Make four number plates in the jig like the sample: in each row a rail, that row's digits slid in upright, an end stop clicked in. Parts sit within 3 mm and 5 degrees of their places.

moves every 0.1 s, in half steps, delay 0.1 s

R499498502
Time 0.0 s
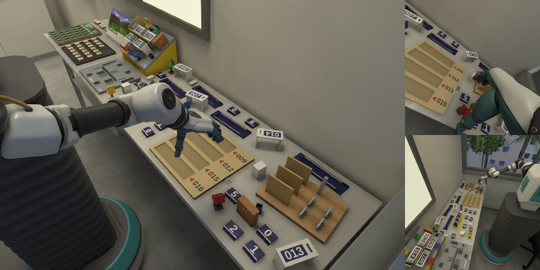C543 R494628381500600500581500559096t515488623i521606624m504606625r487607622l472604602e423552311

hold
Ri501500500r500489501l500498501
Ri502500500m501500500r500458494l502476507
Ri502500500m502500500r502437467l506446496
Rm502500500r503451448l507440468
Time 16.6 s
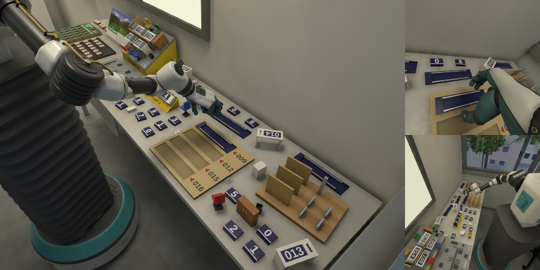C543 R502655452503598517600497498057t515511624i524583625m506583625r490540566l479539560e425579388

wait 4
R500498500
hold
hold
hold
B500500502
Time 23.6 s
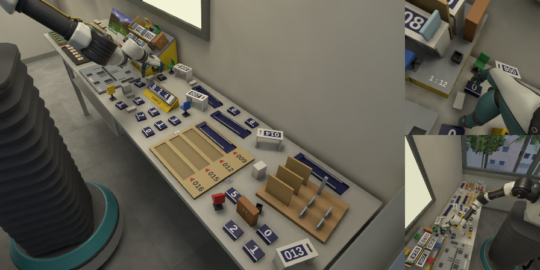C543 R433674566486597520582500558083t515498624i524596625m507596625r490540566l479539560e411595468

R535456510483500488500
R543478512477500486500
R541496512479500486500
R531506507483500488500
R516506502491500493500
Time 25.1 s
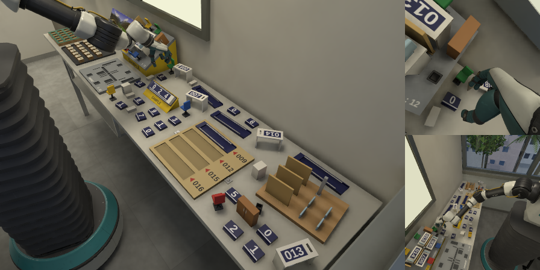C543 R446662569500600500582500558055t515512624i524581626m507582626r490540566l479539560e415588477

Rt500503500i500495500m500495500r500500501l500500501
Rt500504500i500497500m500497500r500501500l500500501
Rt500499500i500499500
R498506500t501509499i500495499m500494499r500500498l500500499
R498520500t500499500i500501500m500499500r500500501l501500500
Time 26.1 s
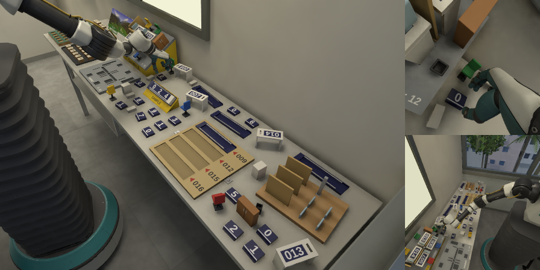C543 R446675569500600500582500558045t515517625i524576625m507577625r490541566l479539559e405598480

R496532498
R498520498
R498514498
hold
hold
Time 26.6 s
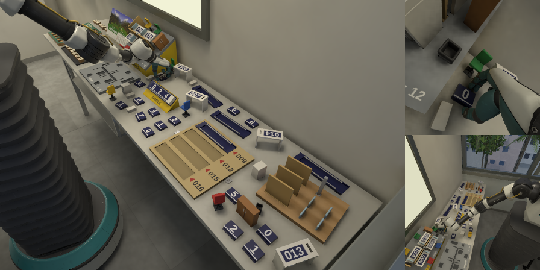C543 R446684569500600500582500558045t515517625i524576625m507577625r490541566l479539559e397602485

hold
Rt500507500i500494500m500494500
Rt500503500i500497500m500497500
Rt501509499i500497500m500497500r500500499l500500499
Rt501518496i499493498m500493498r500500497l500500498
R498498500t502524494i499489498m499489497l500500497
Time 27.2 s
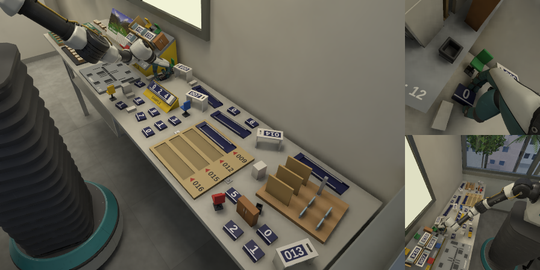C543 R446684569500600500582500558037t515521624i524573625m507573625r490541566l479539559e397602485

Rt501516496i499491498m499492498r500500497
R498494498t501517496i499491499m499491498r500500497l501500497
R498476498t502519495i499490498m500490497
R498452498t502520495i499489498m500489497r499500497l500501498
R496426500t502521494i499488497m500488496l500500498
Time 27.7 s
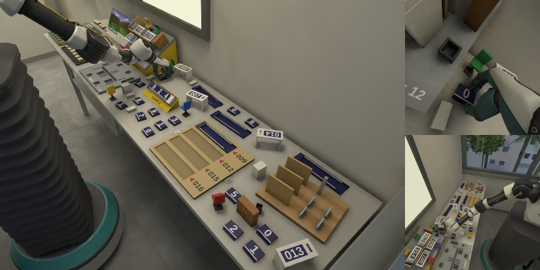C543 R446683569500600500582500558030t515526624i523570625m506571625r491540561l480539555e399602484

R494412497r500501497l500500498
R488404497500498500500
R480404496500494500500
R464422494500488500500r499501498l500501499
R449444491500482500500
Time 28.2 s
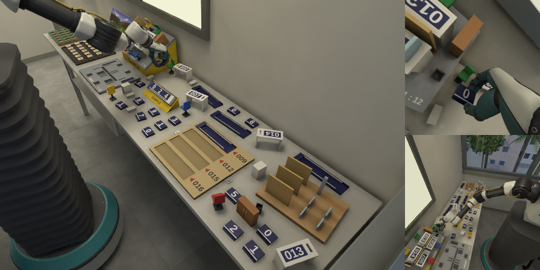C543 R444661568501600501581499559029t515526624i523570625m506571625r490541558l479539553e416587476

R445476489500482500500
R455498491500486500500r500501499l500501499
R474504495
R490500499
R496498500500498502500
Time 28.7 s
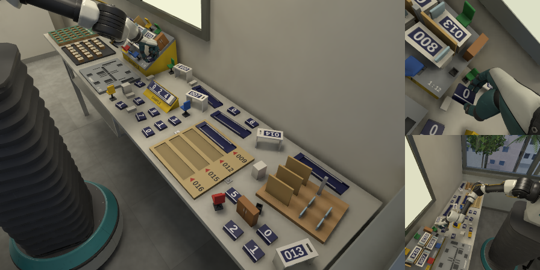C543 R433655566501600501573498569029t515526624i523570625m506571625r490542556l478541551e423577473

R498496500
hold
hold
B498499498
B494496493
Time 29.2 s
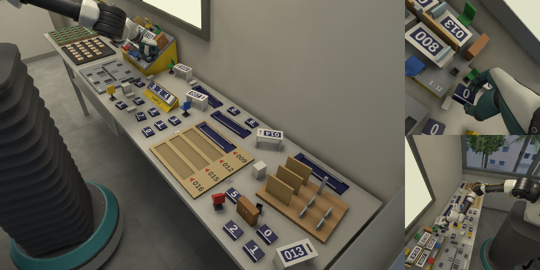C543 R433655566500600501572499569029t515526624i523570625m506571625r490542556l478541551e423576473

B489493487
B485491483
B481488478
B477486473
B474484469
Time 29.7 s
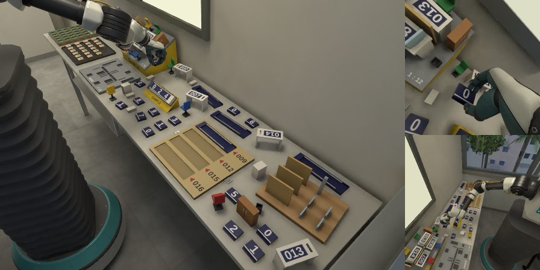C543 R445656556500600501576499566029t515526624i523570625m506571625r490542556l478541551e430576462

B471482466
B468481463
B465480460
B463479458
B462477456
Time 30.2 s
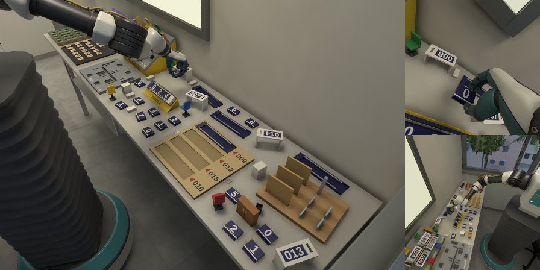C543 R473656524500600501583499555029t515526624i523570625m506571625r490542556l478541551e446576434

B461477455
B461477454
B461477455
B462477456
B462478457
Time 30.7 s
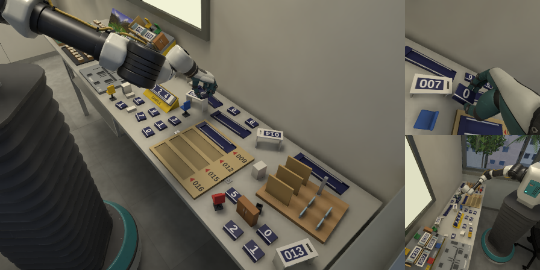C543 R503656479500600501592499540029t515526624i523570625m506571625r490542556l478541551e462576394

B464479459
B467481461
B469482464
B473483468
R497496503497500499500 B476485472
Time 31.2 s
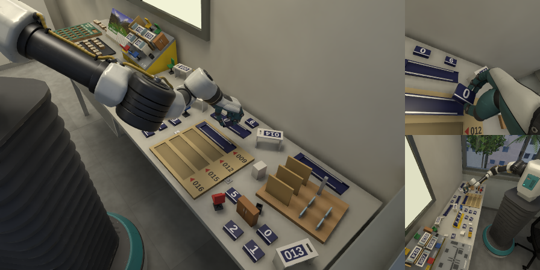C543 R523655434501600501597499526029t515526624i523570625m506571625r490542556l478541551e469576357

B479488476
B483490480
B488492485
B492495490
B496497495
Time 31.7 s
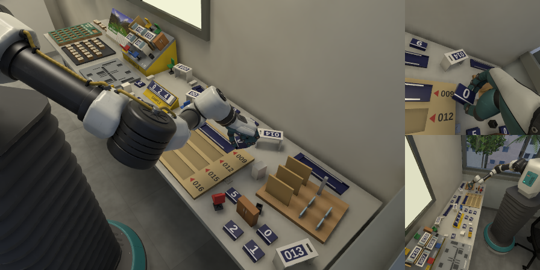C543 R531655407501600500598499517029t515526624i523570625m506571625r490542556l478541551e471577336

hold
hold
hold
hold
hold
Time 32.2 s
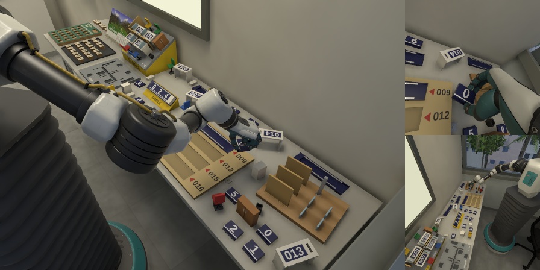C543 R532655405501600500599499517029t515526624i523570625m506571625r490542556l478541551e471577334

R500496513500484500500
R502496529501470497500
R504496537501464497500
R503500535501462497500
R503514535502462499500t503521493m500487495r500501500l500501500
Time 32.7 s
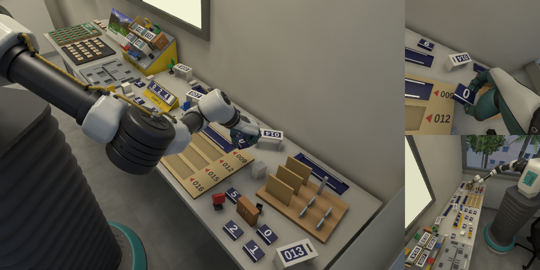C543 R533656410502600500594498534029t515526624i523570625m506571625r490542556l478541551e470579335

R502536533502464499500
R504564528502470499500
R502582520501480497500
R497576511501490497500
R496558505
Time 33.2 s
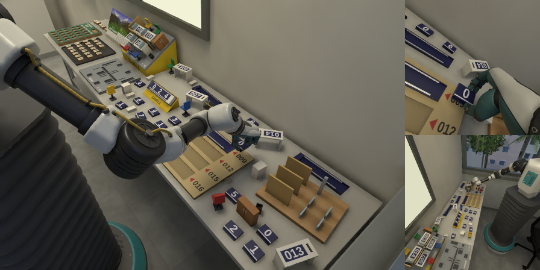C543 R534669417502600502581497559029t515526624i524570625m507571625r490543556l478542551e462594345

R498532501500498500500
R497508499
hold
R497496499499500498500
hold
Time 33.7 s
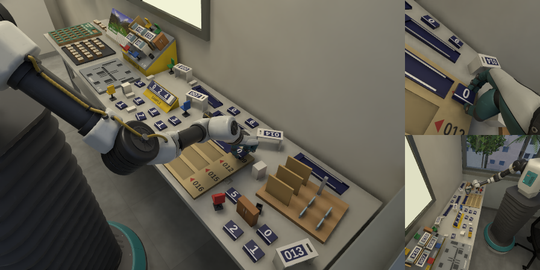C543 R534677418502600502579497561029t515526624i524570625m507571625r490543556l478542551e459600350

R497496499
R497496499
R497504499502502499500
R496514500502504499500
R496514500
R494510506499502498500
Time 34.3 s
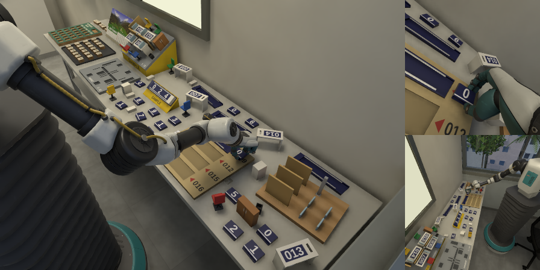C543 R534679418503600503580496560029t515526624i524570625m507571625r490543556l478542551e457601351

R489502513
R482498521
R478496523
R480496522
R484496520
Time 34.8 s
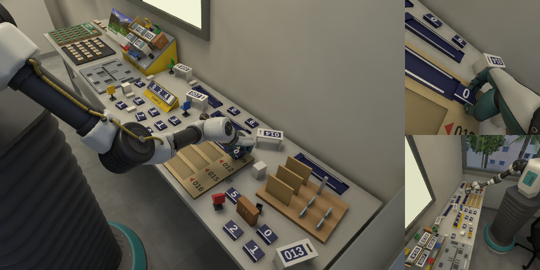C543 R531681421504600502581496559029t515526624i524570625m507571625r490543556l478542551e455604354

R488496516
R491496509t503521494m499487495
hold
R497496499
hold
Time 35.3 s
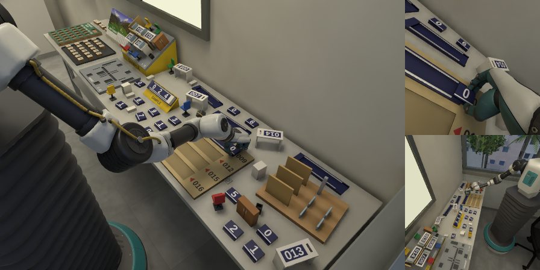C543 R529681425504600502581496559029t515526624i523570625m506571625r490543556l478542551e454605356

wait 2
Rt501511498i499494499m500493498
Rt500501500i500500501m500499500
Rt500498500i500502500m500502500
Rt500496500i500504500m500505500
Rt500489500i500510499m500511500r500499502l500499501
Rt500486500i500512500m500510500r500500504l501498505
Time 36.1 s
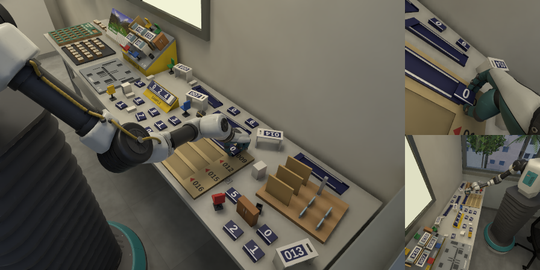C543 R529681425504600502581496559035t515523624i523572626m506573625r490543556l478542551e454605356

Rt500490500i500508500r500499504l500499503
Rt500496500r500497504l501499505
Rr500498504l501499504
Rr500499505
R497486499l500499502
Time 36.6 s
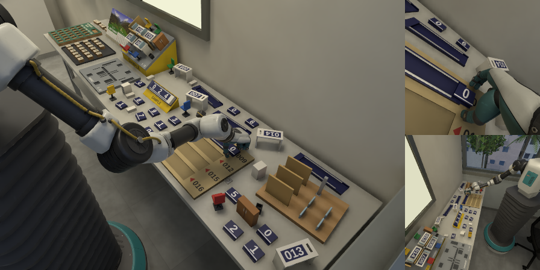C543 R529681425504600502581496559057t515511624i523583626m506583625r490540562l479540557e454605356

R499468498
R500448491500506500500r500500501l500500501
R498434480501514502500
R499440469501520502500
R499458462499526503500
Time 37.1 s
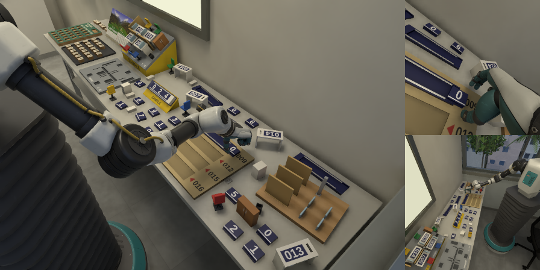C543 R529671422504600503583496555057t515511624i523583626m506583625r490540566l478539559e458600348

R501478456498530501500
R502490453498530501500
R501502456499528503500
R501510461499526503500
R501510472498518501500
